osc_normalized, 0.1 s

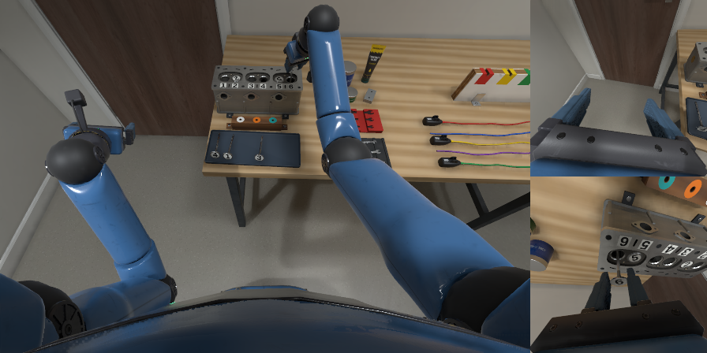R 800 -111 168, 52 16 -84, -35 94 -4, 30. L 514 366 211, 80 29 -53, 15 -94 -29, 94. Camera 98 -2 671, 51 -1 -86, -3 -100 0

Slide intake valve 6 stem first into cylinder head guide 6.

[-0.002, 0.000, -0.025, 0.000, 0.000, 0.000, 1.00, 0.000, 0.000, 0.000, 0.000, 0.000, 0.000, -1.00]
